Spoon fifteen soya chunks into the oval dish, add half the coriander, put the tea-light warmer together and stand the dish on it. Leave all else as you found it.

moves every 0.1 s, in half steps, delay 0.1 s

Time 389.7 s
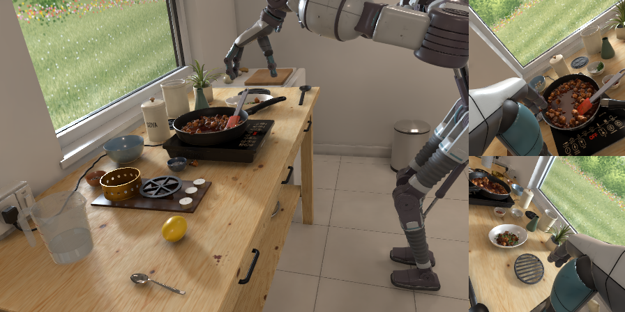C525 R568561760500600500404500471119t521486652i530630654m506630655e681573786 L508567550500600500595500468112t521508653i530376655m506376655e617540467

hold
B503502500
B509507500
B517514500
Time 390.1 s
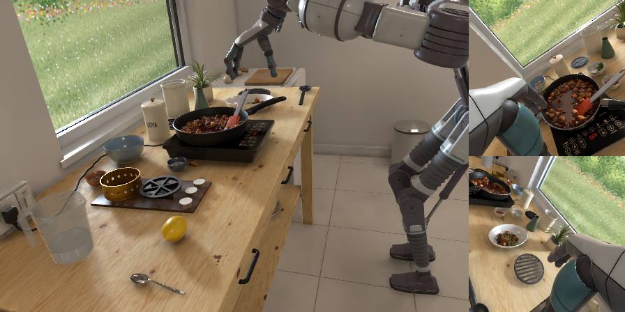C525 R568560760500600500404500471119t521486652i530630654m506630655e679573786 L508567550500600500595500468112t521508653i530376655m506376655e615540466

B526521500
B534526500
B540531500
B543534500
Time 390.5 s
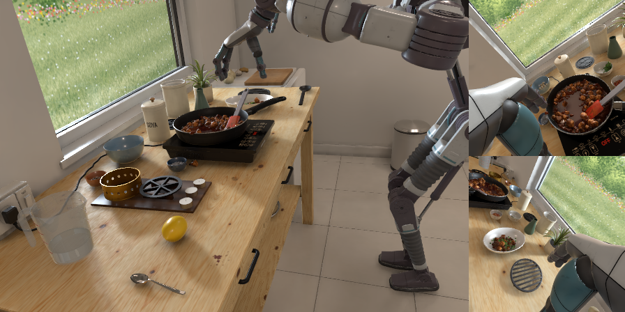C525 R554560755500600500404500471119t521486652i530630654m506630655e663573780 L494567545500600500595500468112t521508653i530376655m506376655e600540461

B545535500
B545535500
B543533500
B538530500
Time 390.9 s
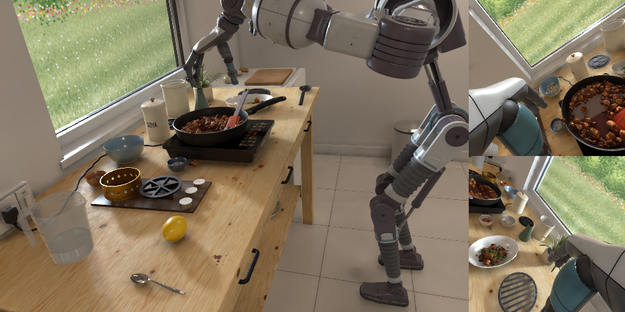C525 R531561747500600500404500471119t521486652i530630654m506630655e641573772 L471567537500600500595500468112t521508653i530376655m506376655e577540453

B533526501
B526521501
B518514500
B509506499
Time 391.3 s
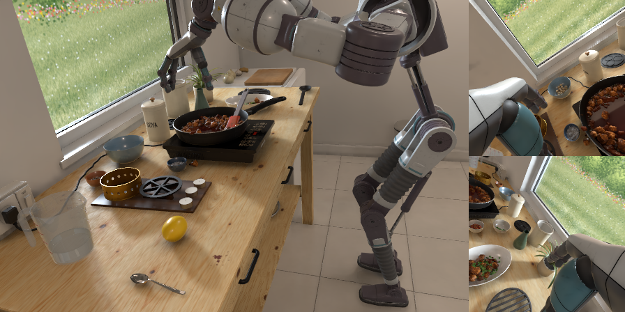C525 R514561741501600500404501471119t521486652i530630654m506630655e627573767 L455568530501600500595500468112t521508653i530376655m506376655e563540448

hold
hold
hold
hold
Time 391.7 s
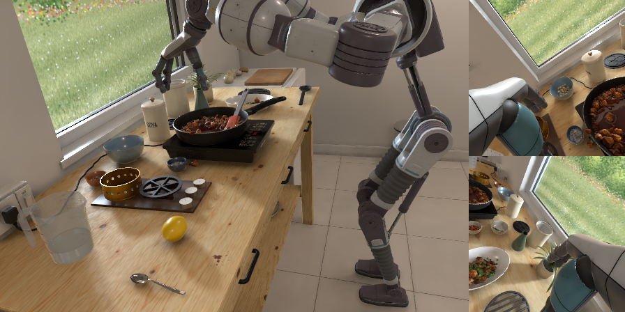C525 R515560742500600500404500471119t521486652i530630654m506630655e627573767 L455567531500600500595500468112t521508653i530376655m506376655e563540448

hold
hold
hold
hold
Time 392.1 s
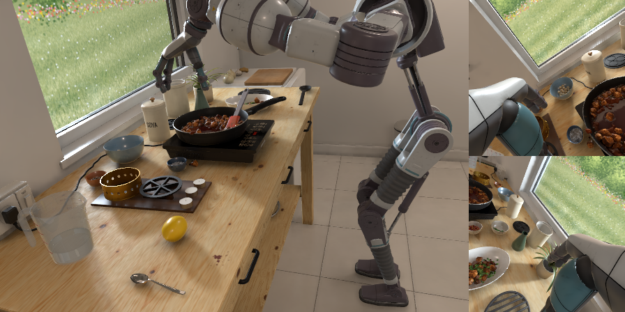C525 R514561741500600500404500471119t521486652i530630654m506630655e626573767 L454568530500600500595500468112t521508653i530376655m506376655e563540448

hold
hold
hold
hold
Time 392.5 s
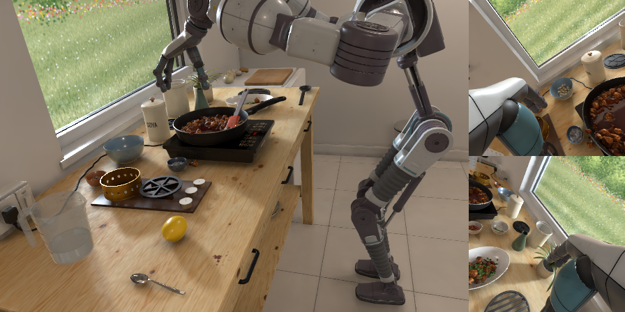C525 R514561741500600500404500471119t521486652i530630654m506630655e627573767 L454567531500600500595500468112t521508653i530376655m506376655e563540448

hold
hold
hold
hold
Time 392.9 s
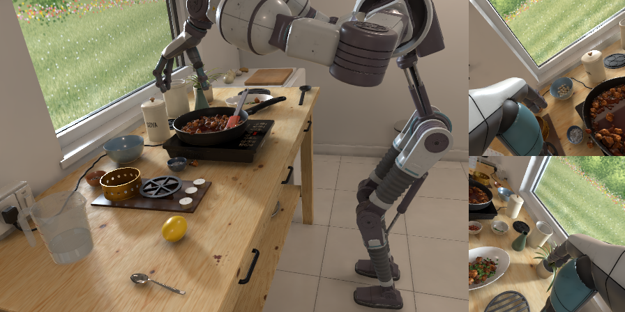C525 R514561741500600500404500471119t521486652i530630654m506630655e626573767 L454567531500600500595500468112t521508653i530376655m506376655e563540448

hold
hold
hold
hold
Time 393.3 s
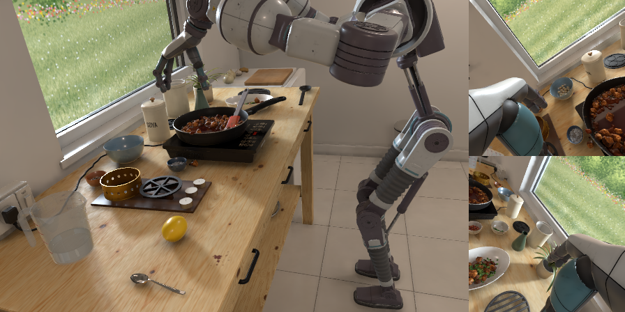C525 R514561741500600500404500471119t521486652i530630654m506630655e626573767 L454568531500600500595500468112t521508653i530376655m506376655e563540448

hold
hold
hold
hold
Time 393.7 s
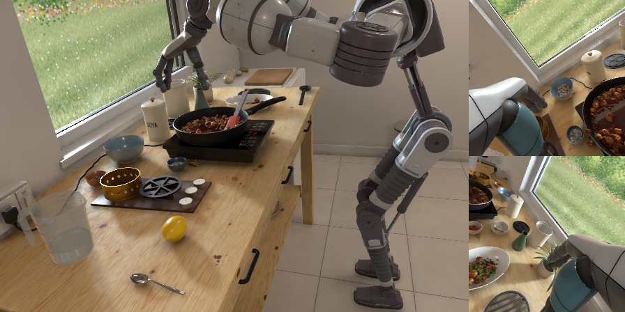C525 R514561741500600500404500471119t521486652i530630654m506630655e626573767 L454567531500600500595500468112t521508653i530376655m506376655e563540448

hold
hold
hold
hold
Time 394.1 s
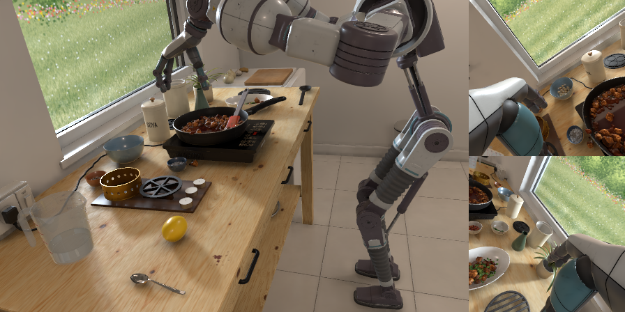C525 R514561741500600500404500471119t521486652i530630654m506630655e626573767 L454567531500600500595500468112t521508653i530376655m506376655e563540448

hold
hold
hold
hold
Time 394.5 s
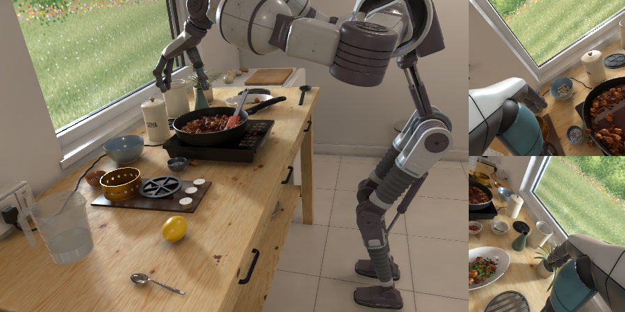C525 R514561741500600500404500471119t521486652i530630654m506630655e626573767 L454568531500600500595500468112t521508653i530376655m506376655e563540448

hold
Li499499499m500501500
Lt500501500i497498499m500518498
Lt500503500i494496499m501551480
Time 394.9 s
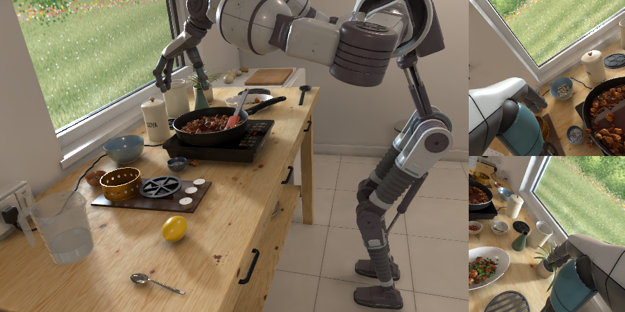C525 R514561741500600500404500471119t521486652i530630654m506630655e626573767 L454567531500600500595500468112t521508653i530376655m506377655e563540448

Lt500505499i493495499m502564453
Lm503546445
Li497499499m502519460
hold
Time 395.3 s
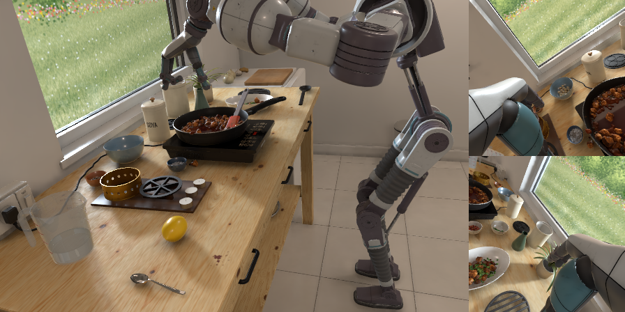C525 R514561741500600500404500471119t521486652i530630654m506630655e626573767 L454567531500600500595500468085t521513652i522372654m508444603e563540448

Lm500501494
hold
hold
hold
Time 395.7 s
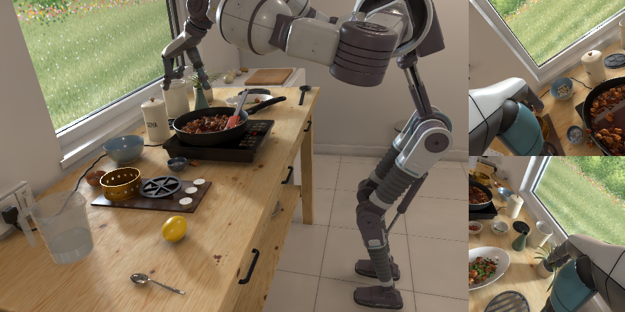C525 R514561741500600500404500471119t521486652i530630654m506630655e626573767 L454567531500600500595500468083t521513652i522375654m508445593e563540448

hold
L497524497506508497500t500495501i499501500
L494552491511516495500t500492501i499505500
L492578486514524492500t500490501i500507500
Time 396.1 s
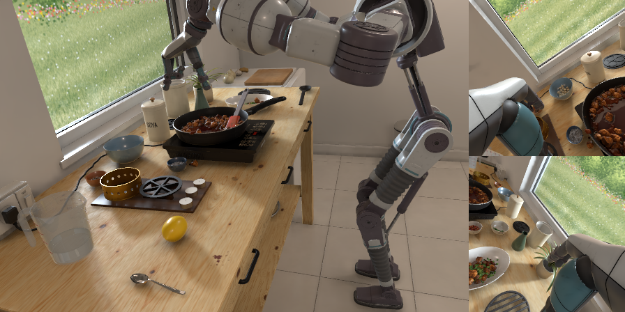C525 R514561741500600500404500471119t521486652i530630654m506630655e627573767 L454571531502600503594499465079t521511653i521377655m508445593e564540447

L490594484519530490500t500490500i500507499
L490604487520532489500t500489500i500506498
L492608491519528490500t500489500i500506499
L494608503516522493500t500489500i500508500
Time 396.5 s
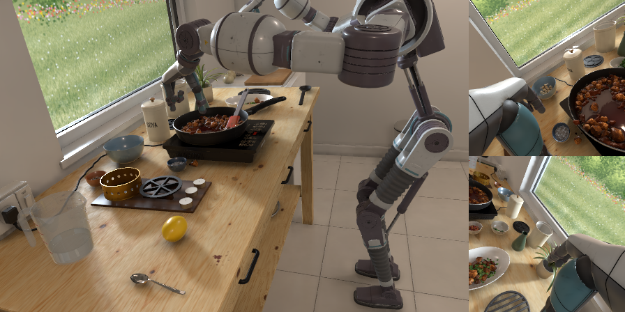C525 R514560741500600500404500471119t521486652i530630654m506630655e627573767 L453590528511599513584498446061t521497653i521388654m508445593e565543447

L500610511511514495500t500489500i500510500
L504606521506508497500t500489500i500511500
L508600526t500490500i500511500
L508578526t500490500i501511500
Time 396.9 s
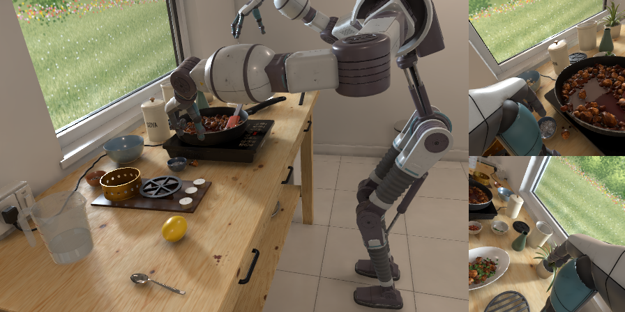C525 R514561741500600500404500471119t521486652i530630654m506630655e627573767 L453612532516597519578499438041t521484653i521400654m508445593e562548449

L507556518t500492500i500505500
L504530510t500498500i500505500
Lt500498500i500503500
Lt501500500
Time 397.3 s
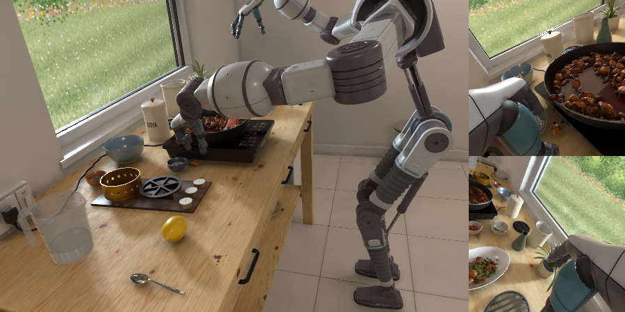C525 R514561741500600500404500471119t521486652i530630654m506630655e626573767 L454623535515597519578500438029t521476653i522408655m508445593e561550449

Lt501493499i501508499m500500498
Lt500498500i500501500m500500501
Lt500495499i501505499m500501500
Lt499502501i499497501m500500501
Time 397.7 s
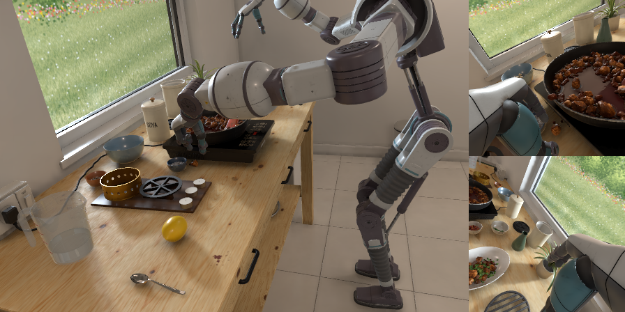C525 R514561741500600500404500471119t521486652i530630654m506630655e626573767 L454622535515597519578500438023t522473653i522412654m508446592e561550449

hold
hold
Lt500501500i500499500
hold
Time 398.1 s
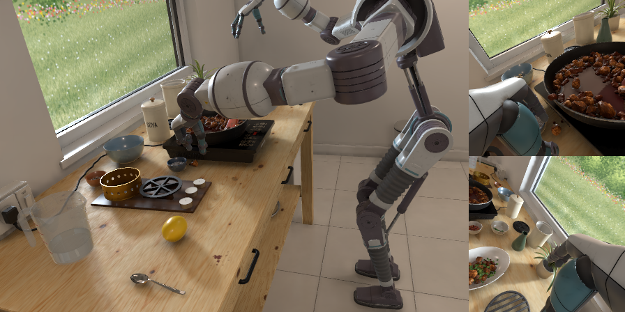C525 R514561741500600500404500471119t521486652i530630654m506630655e626573767 L454622535515597519578500438026t521474654i522410655m508446592e561550449

hold
hold
hold
hold
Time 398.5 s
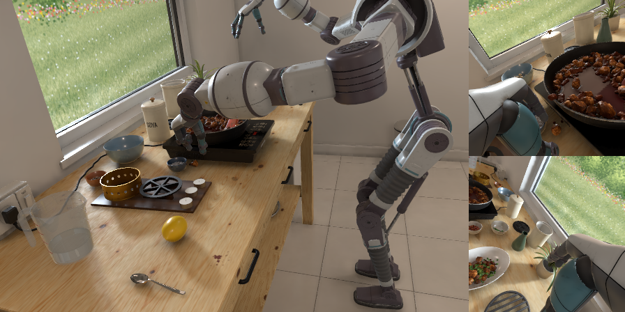C525 R514561741500600500404500471119t521486652i530630654m506630655e626573767 L454622535515597519578500438027t521474653i522410655m508446592e561550449

hold
hold
hold
hold
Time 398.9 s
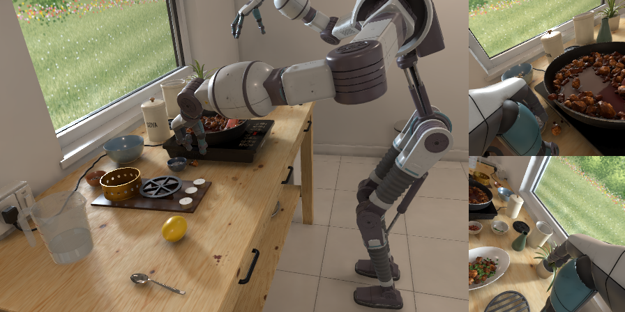C525 R514561741500600500404500471119t521486652i530630654m506630655e626573767 L454622535515597519578500438027t521474653i522410655m508446592e561550449

hold
hold
hold
hold
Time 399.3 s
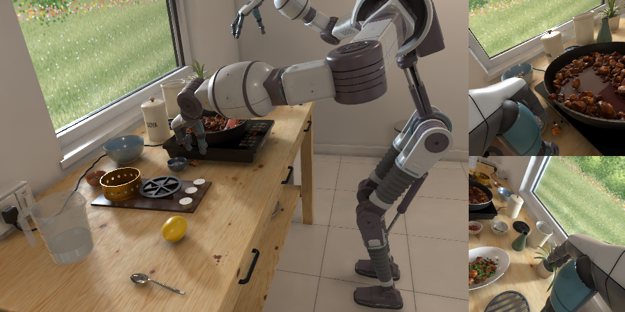C525 R514561741500600500404500471119t521486652i530630654m506630655e626573767 L454622535515597519578500438027t521474653i522410655m508446592e561550449

hold
hold
L499502501
L497516506
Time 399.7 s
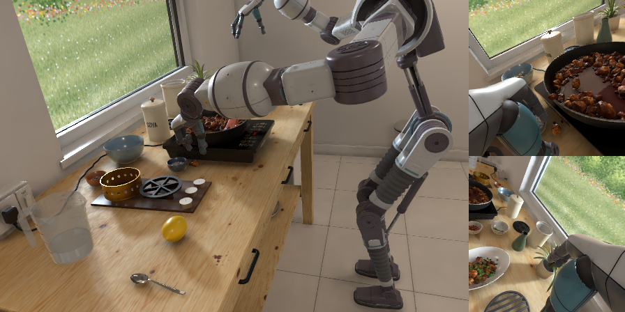C525 R514561741500600500404500471119t521486652i530630654m506630655e626573767 L454622535515597519578500438027t521474653i522410655m508446592e561550449

L498532510e491506506
L498542513e490510507
L497538511e490510507
L500534508
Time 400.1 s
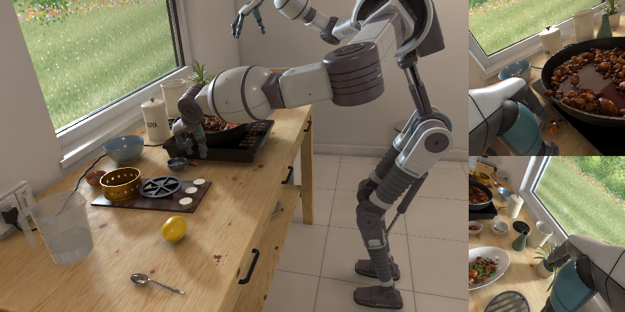C525 R514561741500600500404500471119t521486652i530630654m506630655e627573767 L454629537515597519578500438027t521474653i522410655m508446592e558553451

L501524504
L503518503
L504516501
L507512499
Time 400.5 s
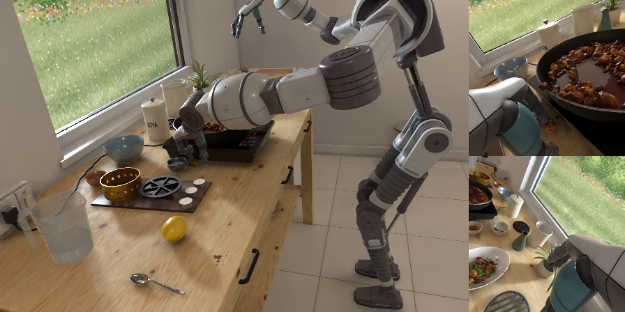C525 R514560741500600500404500471119t521486652i530630654m506630655e626573767 L454634538515597519578500438027t521474653i522410655m508446592e558554451

L509510494
L511506492
L514506489
L516506488
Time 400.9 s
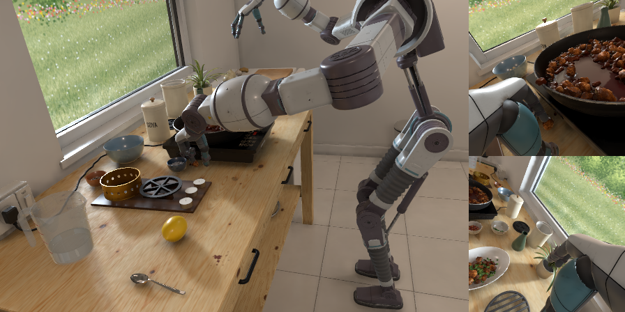C525 R514561741500600500404500471119t521486652i530630654m506630655e627573767 L456635537515597519579500438027t521474653i522409655m508446593e560553450

L516504488
L517502486
L517500486
L517500486
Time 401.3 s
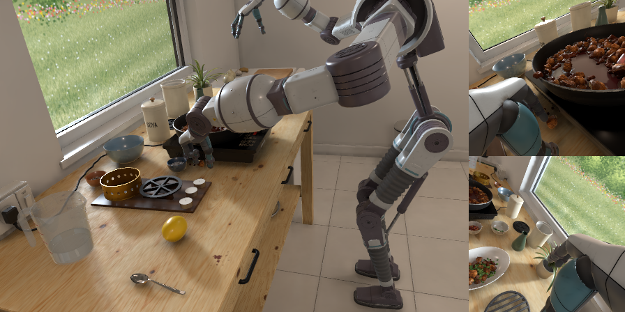C525 R514561741500600500404500471119t521486652i530630654m506630655e626573767 L459636534515597519578500438027t521474653i522409655m508446593e563551448

L516500488
L510500493
hold
L500502500
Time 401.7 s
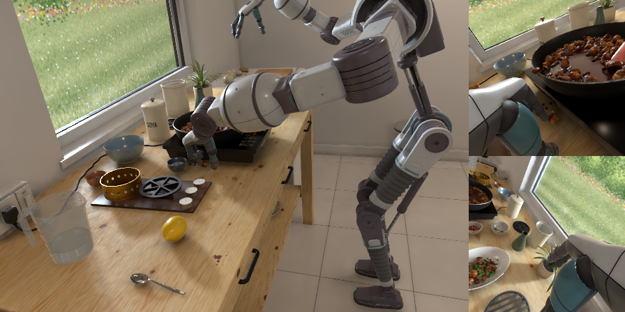C525 R514560741500600500404500471119t521486652i530630654m506630655e627573767 L462636532515597519578500438027t521474653i522409655m508446593e565549447

hold
hold
hold
hold
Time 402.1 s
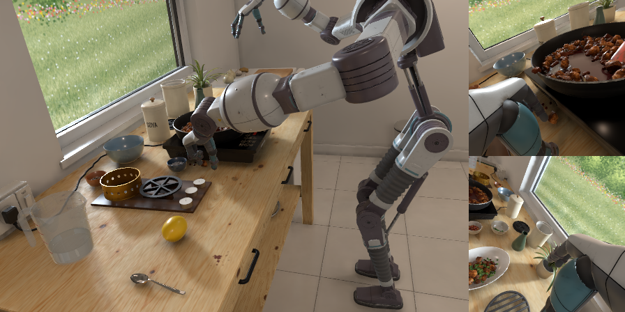C525 R514561741500600500404500471119t521486652i530630654m506630655e626573767 L462636532515597519578500438027t521474653i522409655m508446593e565549447

hold
hold
hold
hold
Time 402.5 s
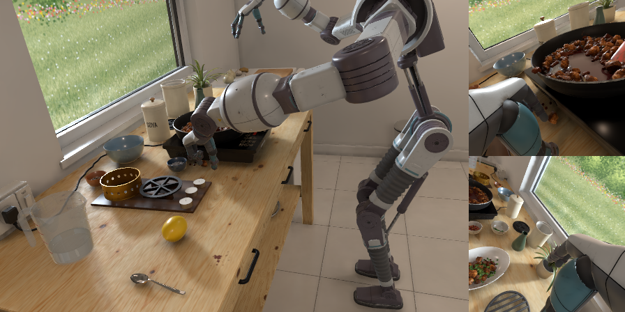C525 R514561741500600500404500471119t521486652i530630654m506630655e626573767 L462636532515597519578500438027t521474653i522409655m508446593e564549447

hold
hold
hold
hold
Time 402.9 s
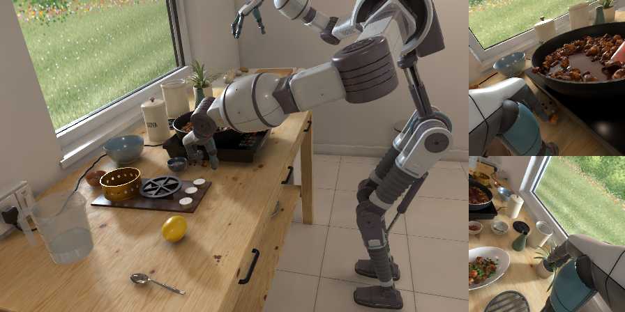C525 R514561741500600500404500471119t521486652i530630654m506630655e626573767 L462636532515597519578500438027t521474653i522409655m508446593e564549447

hold
hold
hold
hold
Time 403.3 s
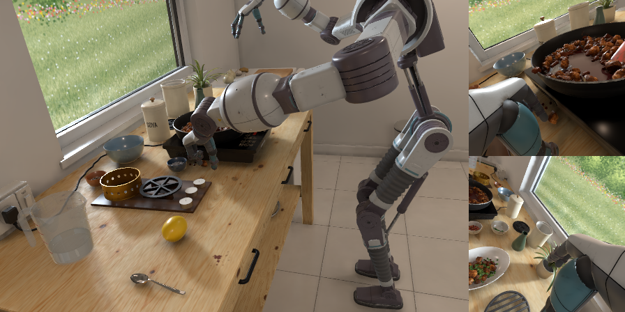C525 R514561741500600500404500471119t521486652i530630654m506630655e626573767 L462636532515597519578500438027t521474653i522409655m508446593e564549447

hold
hold
hold
L497484497
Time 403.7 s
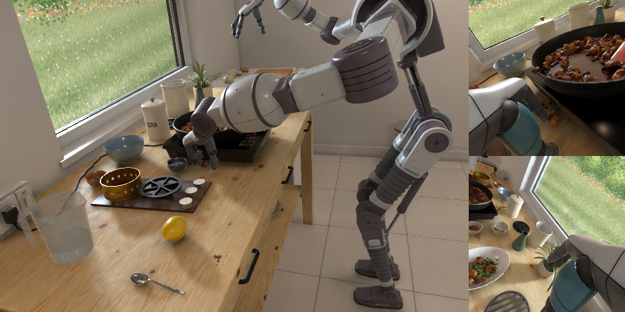C525 R514561741500600500404500471119t521486652i530630654m506630655e626573767 L462636532515597519578500438027t521474653i522409655m508446593e564549447

L496470496500498500500
L496474499500492503500
L498490507500488503500
L498498510499484504500
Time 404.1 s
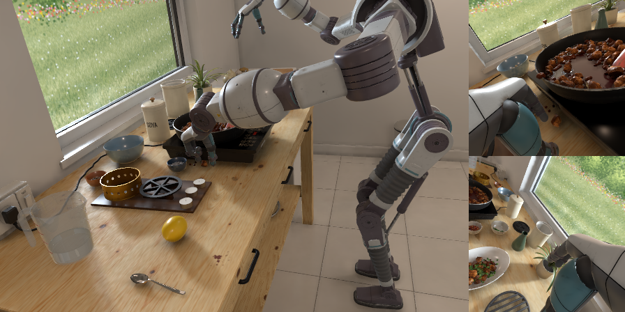C525 R514561741500600500404500471119t521486652i530630654m506630655e626573767 L461632532514597519581500441027t521475653i522409655m508446593e566547446

L498498510500484506500
L498500510500484506500
L500500511500484506500
L500500511499484504500
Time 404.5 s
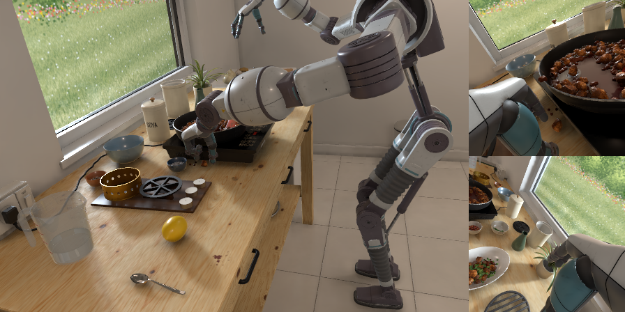C525 R514561741500600500404500471119t521486652i530630654m506630655e626573767 L460632534508598520587503451027t521475653i522409655m508446593e567546446

L500500511499484504500
L500500511501484504500
L498500510501484504500
L498500510499484504500
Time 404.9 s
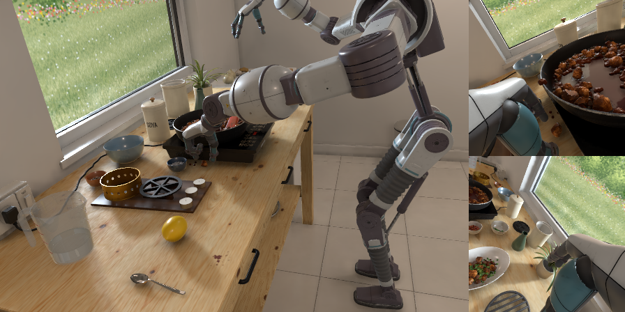C525 R514561741500600500404500471119t521486652i530630654m506630655e626573767 L460632536503598521592506461027t521475653i522409655m508446593e568546445

L500500511499484504500
L500506511500488506500
L497512508500492503500
L498518507
